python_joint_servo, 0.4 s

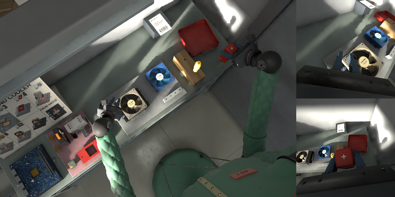R joints -6 -1 26 140 29 -93 155, 552 -371 1112, 72 16 -67, 21 -98 0, 42. L joints -6 14 -7 113 41 -62 144, 651 165 897, 55 -53 -64, -70 -72 0, 20. Torso joints 920. Base. Camera 330 167 2135, 19 -12 -97, -50 -87 0
right.servo_j([-0.099, -0.019, 0.448, 2.451, 0.498, -1.618, 2.708])
right.gripper.move(0.042)
left.servo_j([-0.110, 0.242, -0.116, 1.973, 0.716, -1.086, 2.510])
left.gripper.move(0.020)
torso.move(0.920)
base.move(0.000, 0.000, 0.000)

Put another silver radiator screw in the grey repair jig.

right.servo_j([-0.099, -0.019, 0.448, 2.452, 0.499, -1.619, 2.708])
right.gripper.move(0.031)
left.servo_j([-0.109, 0.237, -0.119, 1.964, 0.712, -1.080, 2.505])
